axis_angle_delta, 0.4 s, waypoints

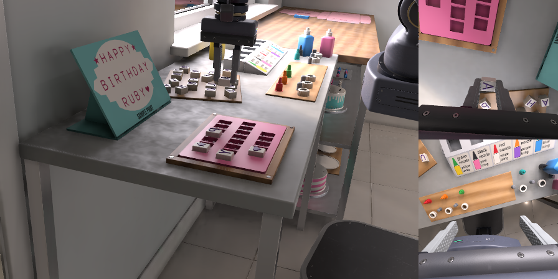R 365 -96 270, 0 0 -100, 0 -100 0, 110. L 415 393 80, 0 0 -100, 96 27 0, 25. Camera 16 1236 322, 42 -82 -39, -88 -48 6

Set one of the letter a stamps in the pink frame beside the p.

right position: 0.0 0.0 0.0
left position: -4.4 10.6 -1.0; rotation: 0.16 0.02 -0.99 4.0; gripper: 1.6
